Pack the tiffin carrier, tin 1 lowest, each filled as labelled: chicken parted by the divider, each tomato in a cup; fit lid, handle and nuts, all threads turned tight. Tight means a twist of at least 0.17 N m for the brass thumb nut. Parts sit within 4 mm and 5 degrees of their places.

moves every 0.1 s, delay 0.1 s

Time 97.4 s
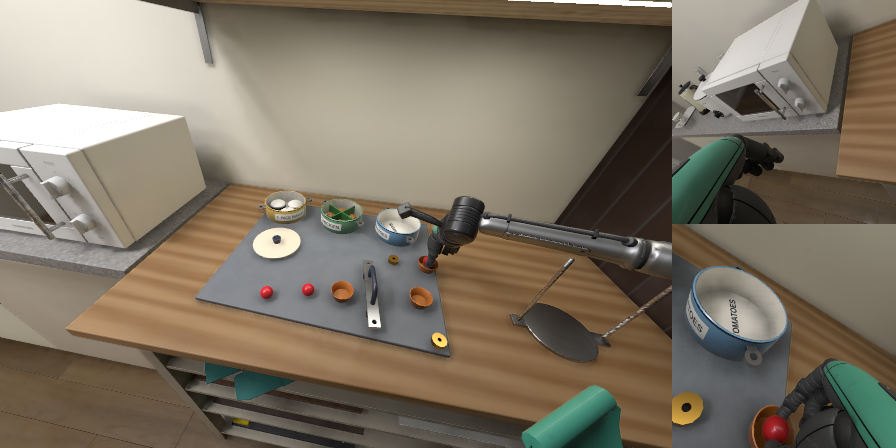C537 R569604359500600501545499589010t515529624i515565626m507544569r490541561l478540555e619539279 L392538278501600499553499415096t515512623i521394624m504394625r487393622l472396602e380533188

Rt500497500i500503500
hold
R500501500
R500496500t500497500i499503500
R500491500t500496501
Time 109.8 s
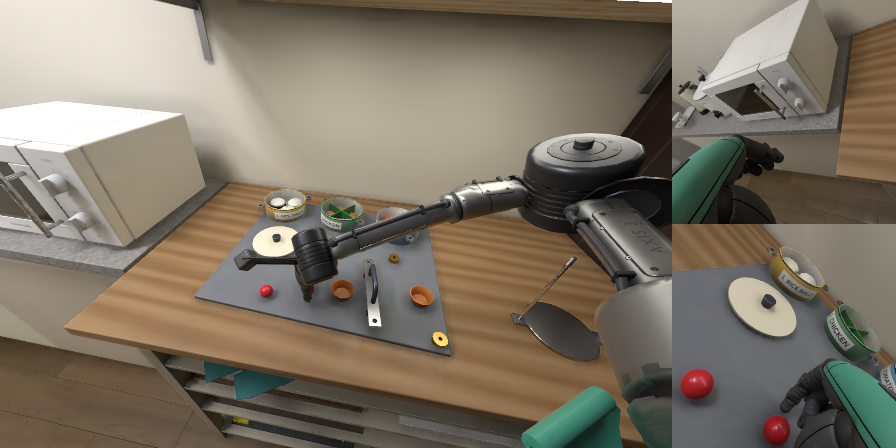C537 R491606336499600501494499600026t515518624i515574625m507544574r490540566l478539559e574529314 L393537278501600499553499415096t515512623i521394624m504394625r487393622l472396602e380533188

Rt500503500i500497500r499500500
Rt500505500i500496500m500500498r500501498l500500498
Rt500504500i500496500m499500500r500500501l500500501
Rt500509500i500492500r500500501l500500501
Rt500510500i501490500
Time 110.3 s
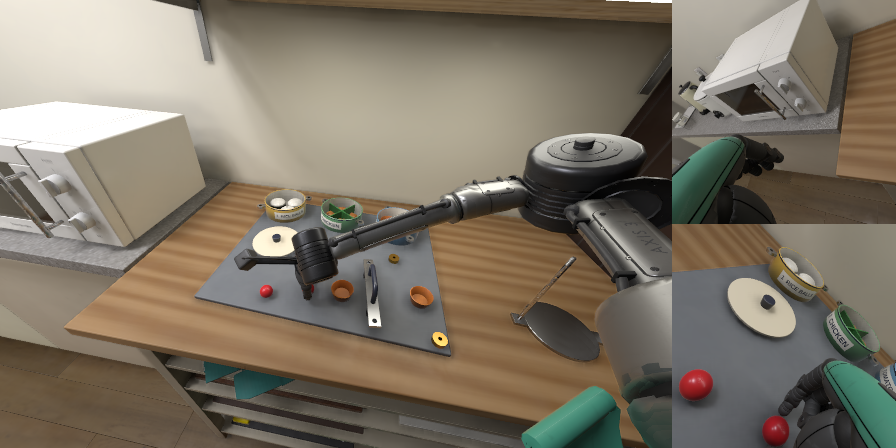C537 R491605336499600501494499600018t515523624i515569625m507544573r490540565l479539558e574529314 L393537278501600499553499415096t515512623i521394624m504394625r487393622l472396602e380533189

Rt500508500i501493500m500500501
Rt500502499i500497499m500500499r500500499l500500499
Rm500500497r500500497l500500497
hold
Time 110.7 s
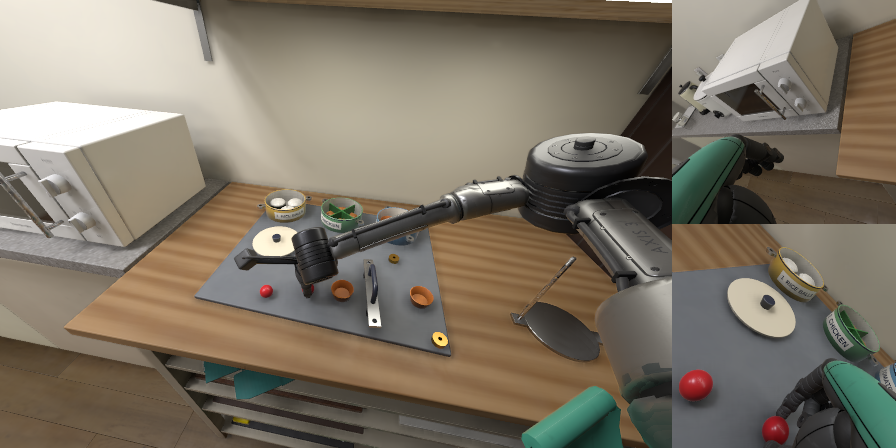C537 R491605336499600501494499600011t515528625i515565626m506544573r490540566l478539559e574529314 L393537278501600499553499415096t515512623i521394624m504394625r487393622l472396602e380533189

Rt500506499i500494499m500500497r500500497
Rm500500497r500501497l501501498
hold
hold
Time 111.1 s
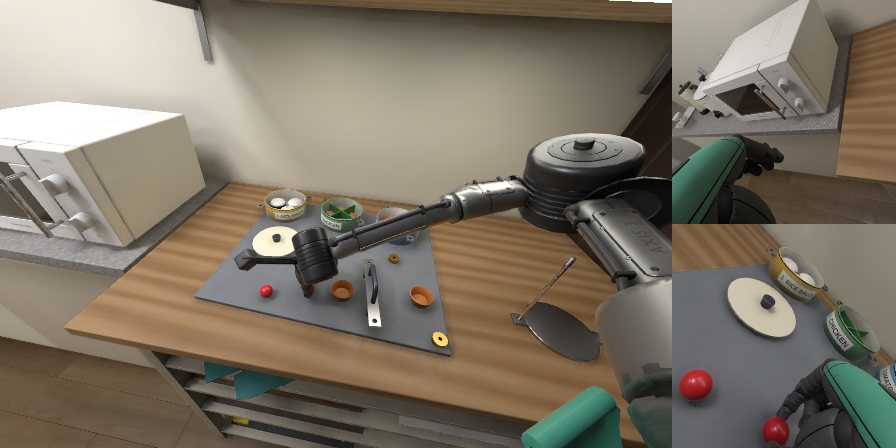C537 R491605336499600501494499600011t515528624i515564626m506544569r490541562l479540556e574529314 L393537278501600499553499415096t515512623i521394624m504394625r487393622l472396602e380533189

R501490500
R504479499500498500500
R512470499500490500500
R521469498500480500500
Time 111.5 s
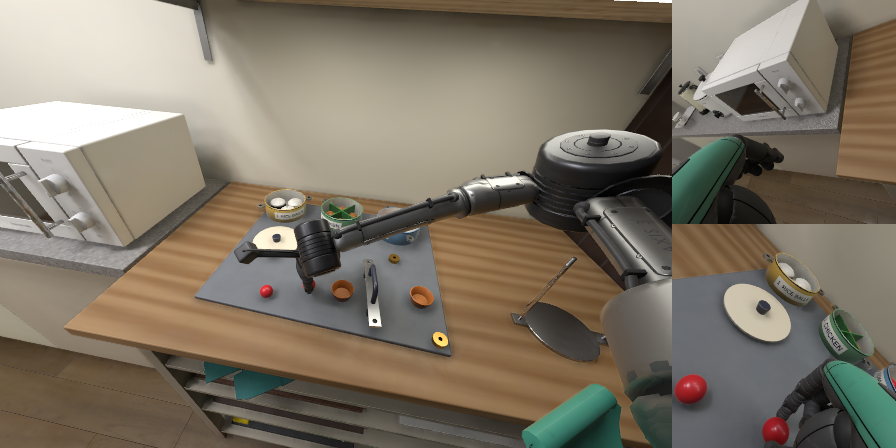C537 R492600335499600501492499600011t515528624i515564626m506544569r490541561l479540556e576527313 L393537278501600499553499415096t515512623i521394624m504394625r487393622l472396602e380533188

R529469498500472500500
R534472497500468500500e562501462
R537476497500467500500
R539480497500467499500
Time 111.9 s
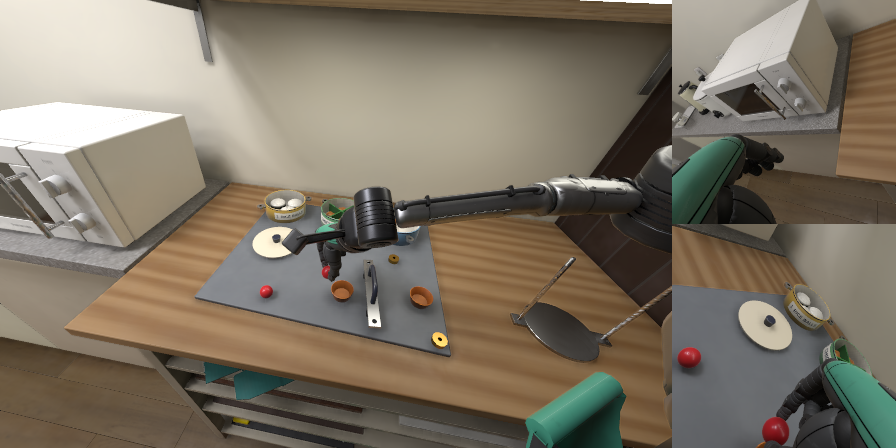C537 R504589335499600501456498590011t515528624i515564626m506544569r490541561l479540556e596526303 L392538278501600499553499415096t515512623i521394624m504394625r487393622l472396602e380533188

R541486497499467499500
R542490498500467500500
R543495498500467500500
R544500498500467500500
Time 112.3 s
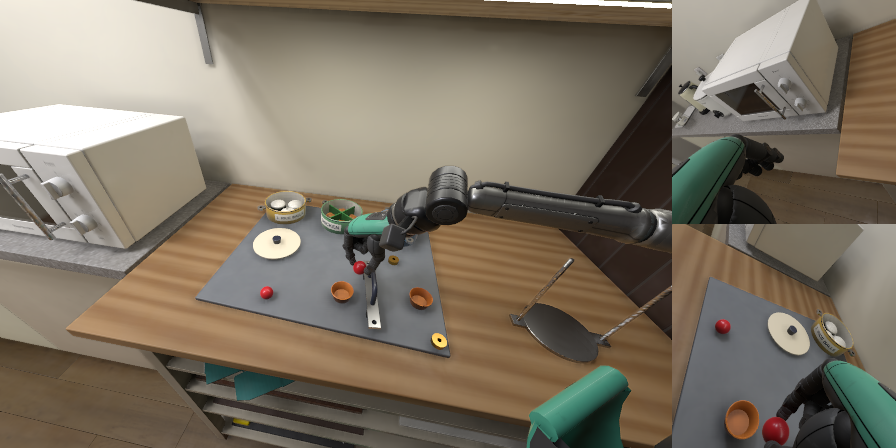C537 R521584334500600501421499562011t515528624i515564626m506544569r490541561l479540556e615534285 L392538278501600499553499415096t515512623i521394624m504394625r487393622l472396602e380533188

R544506498500467499500
R543511498500467499500
R541516497499466499500e503509489
R539520497499466499500
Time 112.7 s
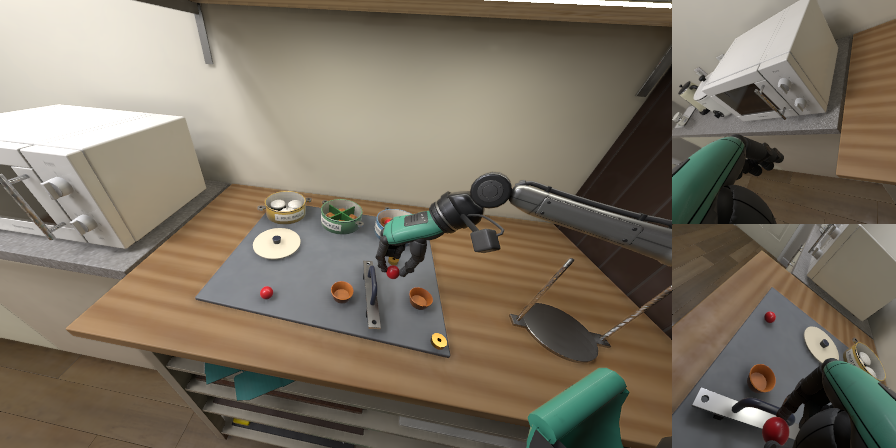C537 R540588333500600501401499516011t515528624i515564626m506544569r490541561l479540556e622541272 L392538278501600499553499415096t515512623i521394624m504394625r487393622l472396602e380533188

R536522498500468499500
R533523498500470499500
R526519498500476499500
R518513499500483499500
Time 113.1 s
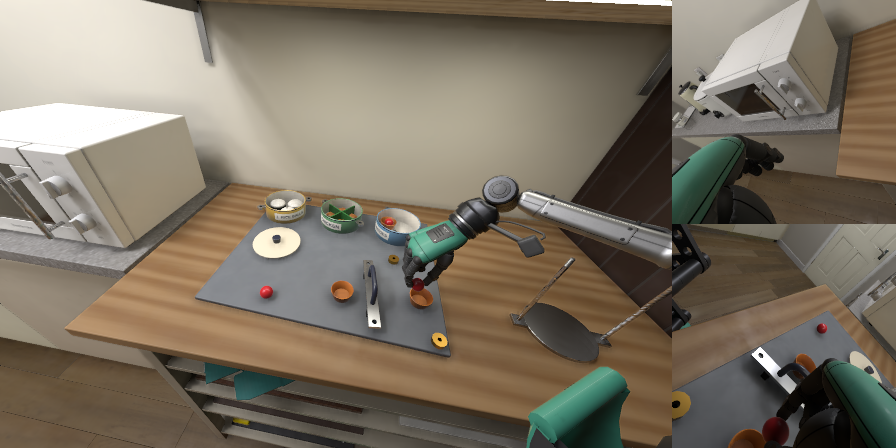C537 R552595332499600502402500479011t515528624i515564626m506544569r490541561l479540556e622541271 L393538278501600499553499415096t515512623i521394624m504394625r487393622l472396602e380533188

R509507499500491499500
hold
hold
hold
R500507501
